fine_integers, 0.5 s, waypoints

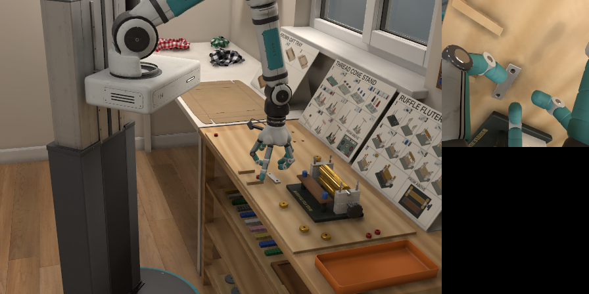R 404 259 44, 0 0 -100, 95 32 0, 42, tips 0 -29 132, 113 -37 129, 17 23 132, -17 23 132, -113 -36 130. Base. Camera 838 -1255 792, -35 85 -40, 92 39 3
40437,25940,4448,18256,25539,-4,4182,0,-2906,13211,11295,-3665,12886,1656,2340,13235,-1726,2330,13220,-11251,-3647,12954,0,0,0

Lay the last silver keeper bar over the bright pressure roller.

40326,25953,536,18245,25549,1,4171,0,-2899,13210,11305,-3663,12877,1658,2352,13228,-1653,2268,13211,-11269,-3618,12950,15,-12,-3
